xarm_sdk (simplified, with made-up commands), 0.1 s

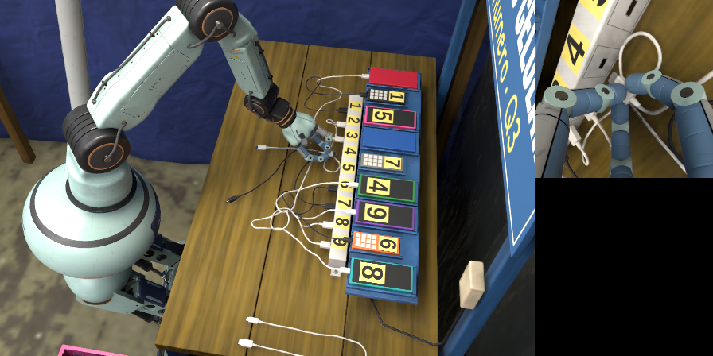R 524 99 26, 67 -23 -71, -67 24 -71, 6, tips 0 -6 141, 14 2 144, -13 3 144. Base. Camera 223 -912 1232, 8 61 -78, 99 -15 -1
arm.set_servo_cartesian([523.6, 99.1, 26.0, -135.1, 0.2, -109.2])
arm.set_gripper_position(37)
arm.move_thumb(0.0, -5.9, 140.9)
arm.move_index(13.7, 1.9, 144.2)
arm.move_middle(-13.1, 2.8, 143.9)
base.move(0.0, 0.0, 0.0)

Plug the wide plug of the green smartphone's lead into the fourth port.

arm.set_servo_cartesian([529.2, 96.1, 28.0, -135.1, 0.2, -109.7])
arm.set_gripper_position(0)
arm.move_thumb(0.0, -6.1, 140.2)
arm.move_index(-3.4, -0.1, 135.3)
arm.move_middle(3.4, -0.6, 135.0)
